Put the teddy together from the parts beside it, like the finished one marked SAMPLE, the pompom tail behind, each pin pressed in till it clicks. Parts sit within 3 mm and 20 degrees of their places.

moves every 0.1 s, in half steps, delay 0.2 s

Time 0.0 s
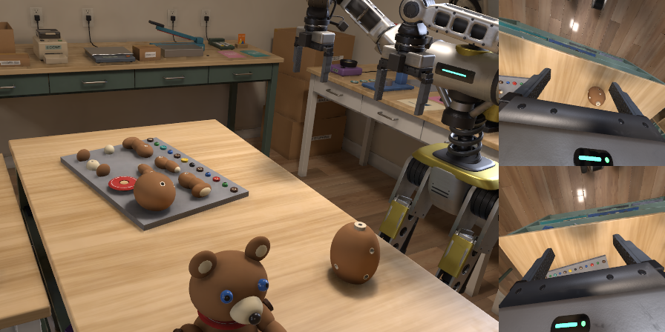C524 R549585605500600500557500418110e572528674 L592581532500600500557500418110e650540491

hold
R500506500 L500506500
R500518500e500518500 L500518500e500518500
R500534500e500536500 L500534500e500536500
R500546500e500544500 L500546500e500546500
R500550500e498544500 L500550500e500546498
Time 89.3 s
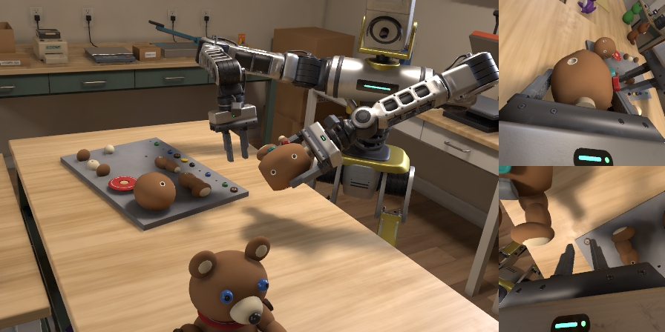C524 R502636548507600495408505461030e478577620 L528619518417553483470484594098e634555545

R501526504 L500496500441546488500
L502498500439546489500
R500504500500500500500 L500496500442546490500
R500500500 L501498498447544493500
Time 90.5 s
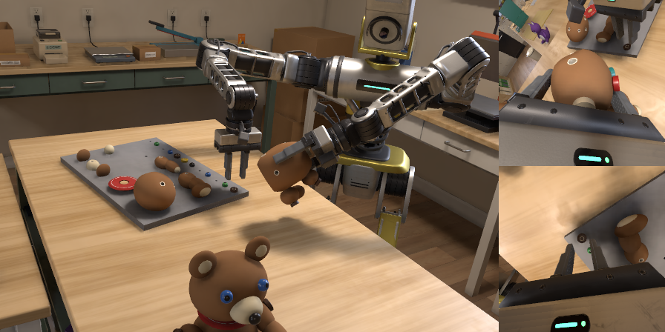C524 R502643550500600500407500462030e478579618 L528619518416555493536564568098e631553547

R500526500
R500536500
R500536500500500502500
R500526500
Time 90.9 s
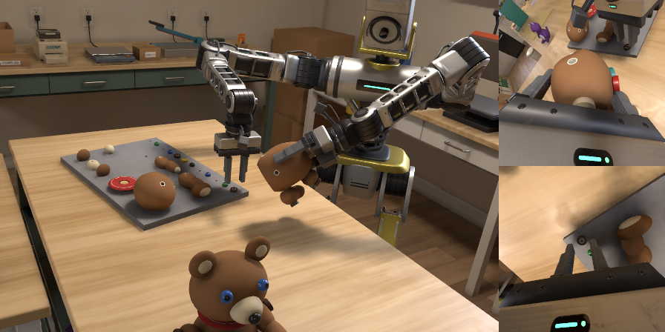C524 R502649550500600500407500462030e478580617 L528619518416555493536564568098e631553547

R500516500
hold
hold
R502500500500500500471
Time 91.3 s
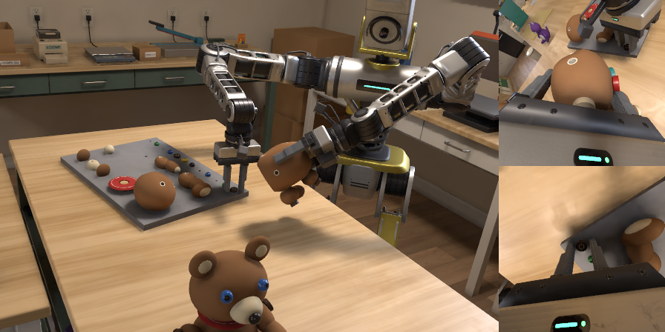C524 R502652550500600500407500462030e479581616 L528619518416555493536564568098e631553547

hold
hold
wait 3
R500494502
R500488502
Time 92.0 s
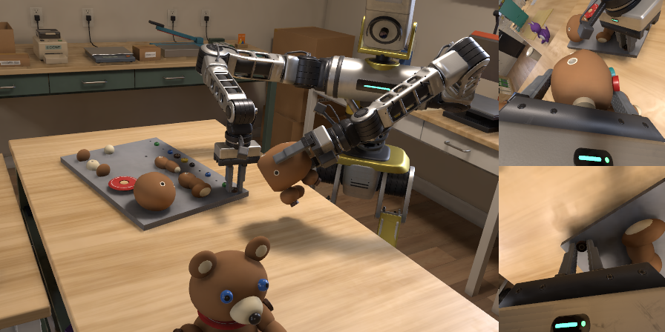C524 R502652550500600500407500462019e479581616 L528619518416555493536564568098e631553547

R500480500
R498472500
R488460503
R477452506
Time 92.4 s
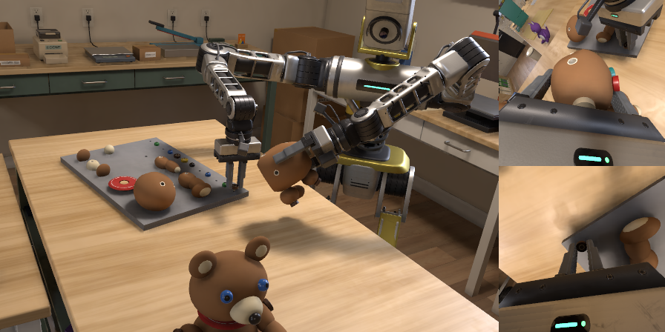C524 R502648550500600500407500462019e478580617 L528619518416555493536564568098e631553547

R451450508
R423452515e493488537
R404456520
R396460520
